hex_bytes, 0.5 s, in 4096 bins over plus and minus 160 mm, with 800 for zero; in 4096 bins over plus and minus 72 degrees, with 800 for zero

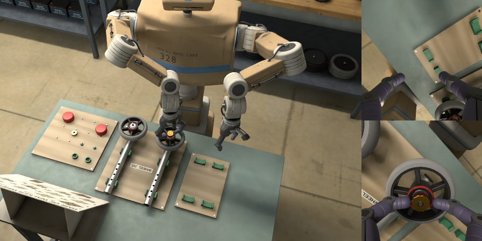R -28 1255 842, -1 100 0, 91 0 42, 32, tips 0 -24 130, 0 24 131. L 193 1173 753, 0 100 0, -73 0 -68, 57, tips 0 37 146, 0 -36 147. Base. Camera 1344, 1 81 59, 100 -1 0

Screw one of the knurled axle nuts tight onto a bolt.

8098008077FD7FB1B1BF68008008008008008008008008008008008008BD800800800800800800800800800
